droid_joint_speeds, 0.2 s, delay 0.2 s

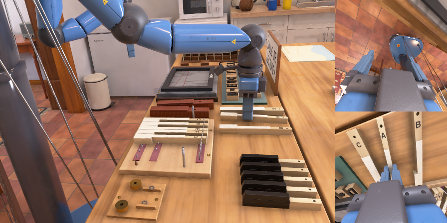R joints 3 30 54 0 -84 24, 603 -239 904, 0 0 -100, -44 -90 0, 11. L joints 21 -17 131 0 -114 -21, 300 300 1010, 0 0 -100, 0 -100 0, 94. Torso joints 830. Base. Camera 267 -950 1294, 12 89 -43, 98 -17 -9

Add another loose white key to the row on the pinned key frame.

[0.00, -0.07, 0.48, 0.00, -0.41, 0.00, 0.92, 0.00, 0.00, 0.00, 0.00, 0.00, 0.00, 0.00, 0.000, 0.000, 0.000, 0.00]
